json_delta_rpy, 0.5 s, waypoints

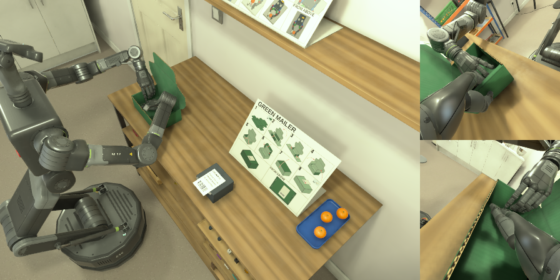R 505 18 807, -15 4 -99, 6 100 3, 29, tips 56 104 74, 26 141 100, 6 155 100, -16 146 96, -40 123 85. L 534 157 859, -1 0 -100, 22 98 0, 4, tips 19 -59 115, 20 -79 129, 2 -76 124, -13 -72 122, -28 -76 110. Base. Camera 94 -1020 1932, 38 50 -78, 80 -61 0

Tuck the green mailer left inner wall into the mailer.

{"right": {"position": {"x": -1.7, "y": -0.3, "z": -6.3}, "rotation": {"roll": -2.3, "pitch": 0.9, "yaw": 0.0}, "grip": 0.29, "thumb": {"thumb_x": -0.3, "thumb_y": -0.1, "thumb_z": 0.3}, "index": {"index_x": 0.9, "index_y": 3.0, "index_z": -3.8}, "middle": {"middle_x": -3.0, "middle_y": -4.0, "middle_z": 4.0}, "ring": {"ring_x": -2.2, "ring_y": -2.9, "ring_z": 4.6}, "little": {"little_x": 0.0, "little_y": 0.0, "little_z": -0.3}}, "left": {"position": {"x": 0.3, "y": -0.7, "z": -2.1}, "rotation": {"roll": 0.0, "pitch": 0.1, "yaw": 0.0}, "grip": 0.05, "thumb": {"thumb_x": 0.0, "thumb_y": 1.0, "thumb_z": 0.0}, "index": {"index_x": 0.0, "index_y": -1.1, "index_z": 0.0}, "middle": {"middle_x": 0.0, "middle_y": -1.0, "middle_z": 0.0}, "ring": {"ring_x": 0.0, "ring_y": -1.0, "ring_z": 0.0}, "little": {"little_x": 0.0, "little_y": -1.0, "little_z": 0.0}}, "base": {"forward": 0.0, "left": 0.1, "turn_left": 0.0}}
